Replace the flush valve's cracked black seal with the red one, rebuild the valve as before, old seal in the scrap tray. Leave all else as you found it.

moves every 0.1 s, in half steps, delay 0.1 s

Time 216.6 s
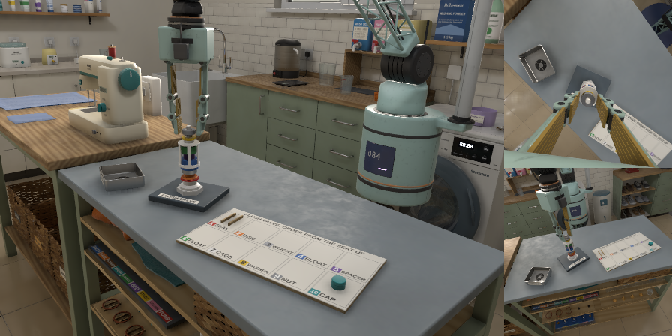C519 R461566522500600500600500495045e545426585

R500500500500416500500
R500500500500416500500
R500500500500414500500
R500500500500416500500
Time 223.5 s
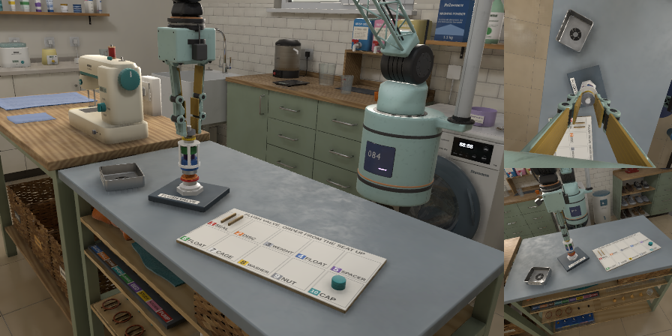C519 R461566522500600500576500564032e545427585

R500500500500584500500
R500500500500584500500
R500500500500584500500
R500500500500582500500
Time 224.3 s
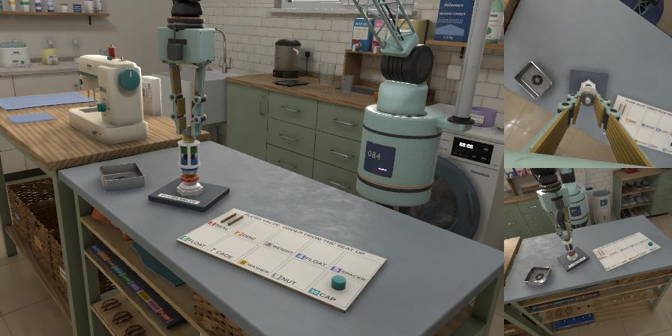C519 R461566522500600500588500452032e545427585

R500500500500518500500
hold
hold
R500500500500500500513
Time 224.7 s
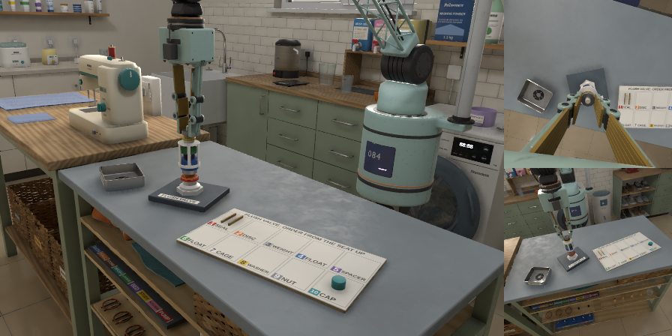C519 R461566522500600500575500434032e545427585

hold
hold
hold
R500500500500498500500
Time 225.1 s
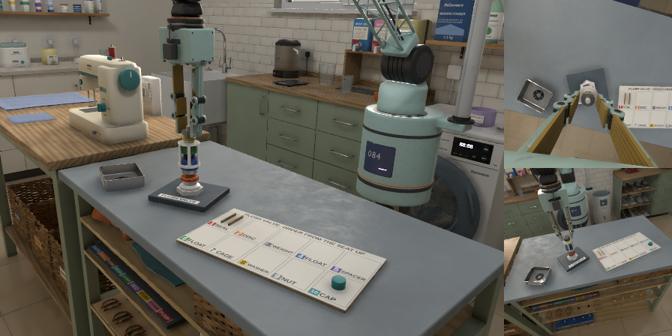C519 R461566522500600500575500433045e545427585

R500500500500484500500
R500500500500466500500
R500500500500444500500
R500500500500426500500
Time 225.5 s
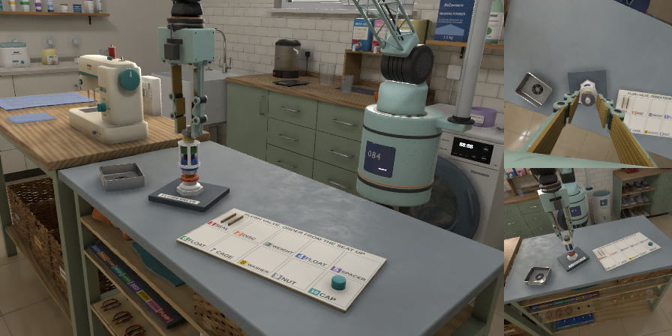C519 R461566522500600500584500446045e545427585

R500500500500416500500
R500500500500416500500
R500500500500416500500
R500500500500414500500
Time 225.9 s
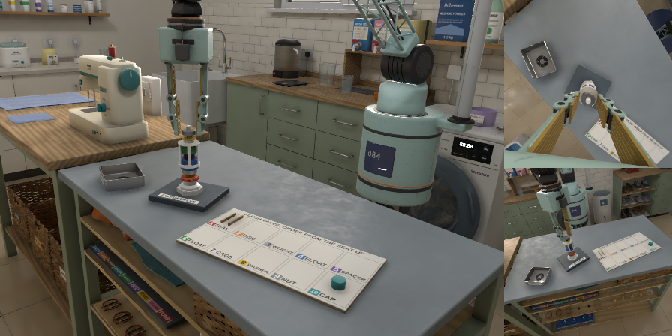C519 R461566522500600500600500502045e545427585

R500500500500414500500
R500500500500416500500
R500500500500418500500
R500500500500416500500
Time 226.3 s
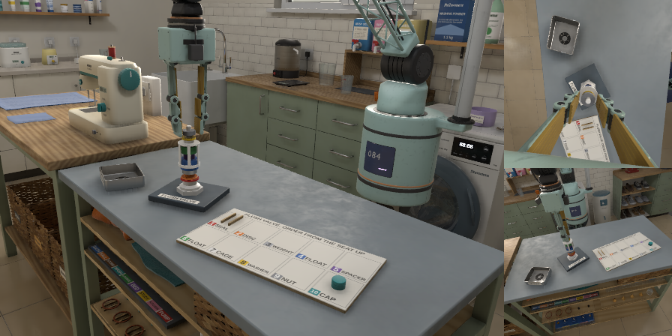C519 R461566522500600500580500560045e545427585

R500500500500416500500
R500500500500416500500
R500500500500416500500
R500500500500416500500
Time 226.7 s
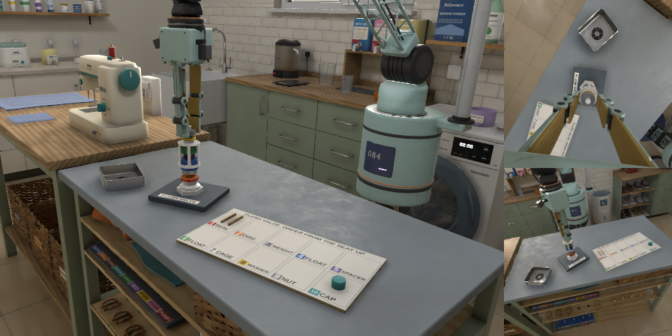C519 R461566522500600500532500595045e545427585

R500500500500416500500
R500500500500416500500
R500500500500414500500
R500500500500416500500
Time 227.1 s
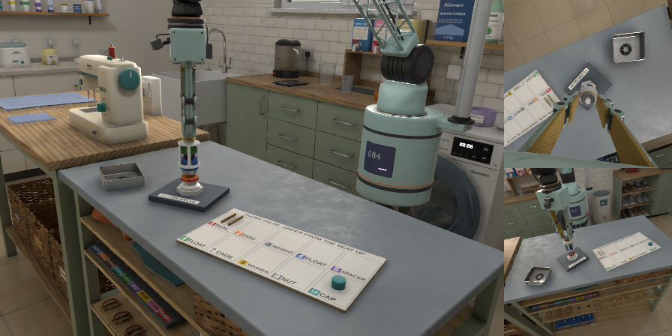C519 R461566522500600500472500596045e545427585

R500500500500416500500
R500500500500416500500
R500500500500416500500
R500500500500416500500
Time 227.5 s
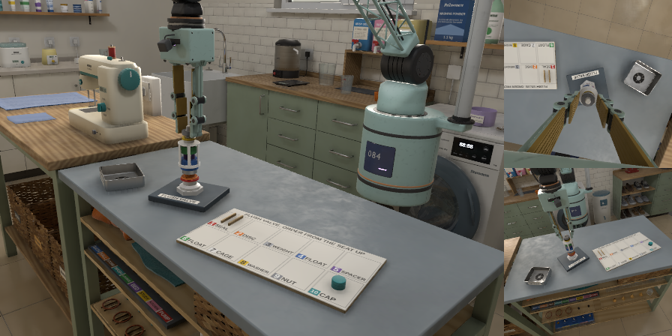C519 R461566522500600500422500562045e545427585

R500500500500416500500
R500500500500416500500
R500500500501416502500
R500500500501416502500
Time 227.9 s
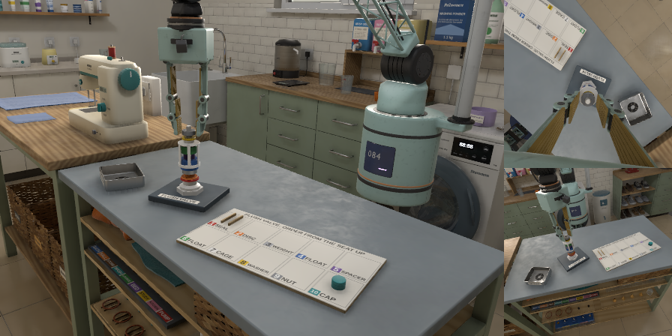C519 R461566522500600500400500506045e545427585

R500500500500416500500
R500500500500416500500
R500500500500416500500
R500500500500416500500
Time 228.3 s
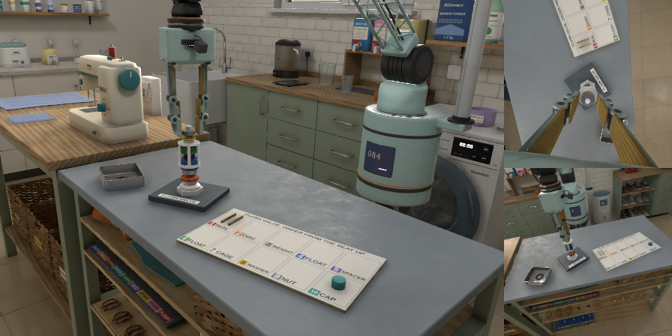C519 R461567522500600500414500448045e545427585

R500500500500416500500
R500500500500416500500
R500500500500414500500
R500500500500414500500
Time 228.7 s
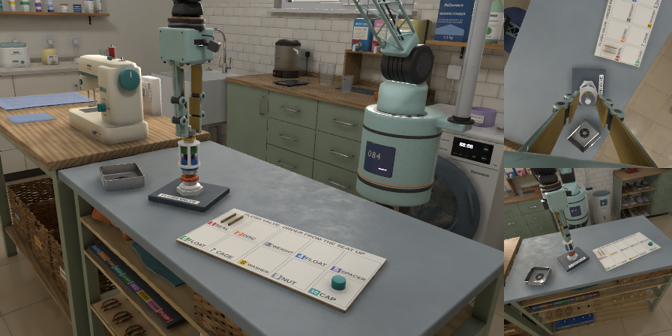C519 R461566522500600500460500409045e545426585

R500500500500420500500
R500500500500448500500
R500500500500478500500
hold
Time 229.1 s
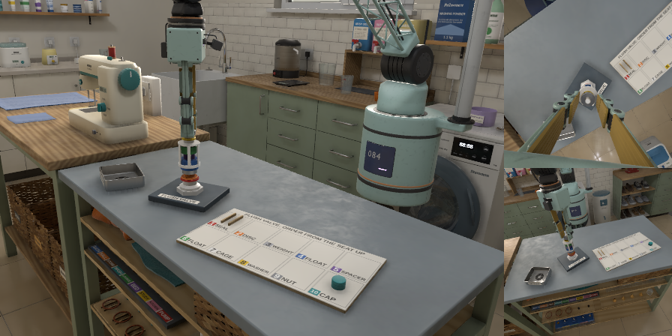C519 R461566522500600500505500400045e545427585

R500498500500500500460
R500500500500502500460
R500500500500502500460
hold
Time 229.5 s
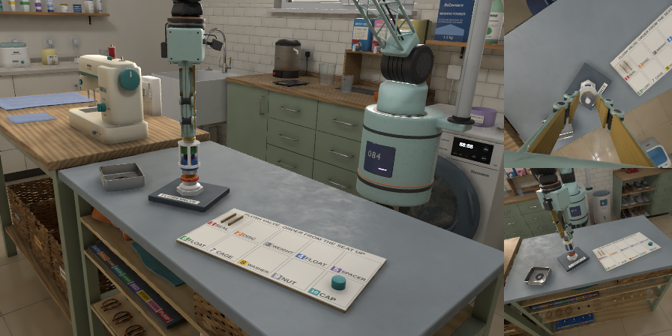C519 R461566522500600500505500400041e545426585

R500500500500500500465
hold
R500500500500504500500
R500500500500530500500
